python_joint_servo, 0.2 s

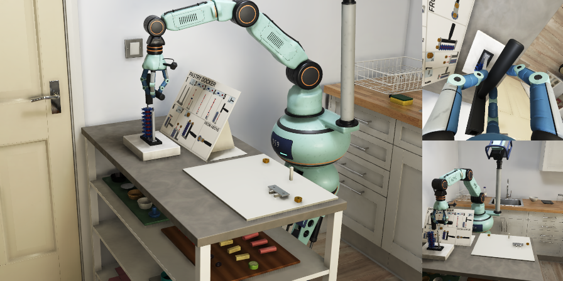R joints 11 36 61 1 76 -9, 603 -118 1121, 2 -1 -100, 100 -4 2, 38, tips 0 -17 146, 30 17 146, -25 16 147. Torso joints 308. Base. Camera 1498 1942 1717, -46 -82 -33, -88 48 1
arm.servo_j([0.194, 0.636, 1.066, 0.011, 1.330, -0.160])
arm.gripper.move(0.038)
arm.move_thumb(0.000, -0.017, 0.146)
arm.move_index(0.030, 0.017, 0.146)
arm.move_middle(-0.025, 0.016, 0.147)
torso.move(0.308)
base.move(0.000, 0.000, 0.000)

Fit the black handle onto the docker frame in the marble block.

arm.servo_j([0.173, 0.594, 1.146, 0.011, 1.272, -0.139])
arm.gripper.move(0.023)
arm.move_thumb(0.000, -0.001, 0.139)
arm.move_index(0.027, 0.008, 0.144)
arm.move_middle(-0.020, 0.003, 0.143)
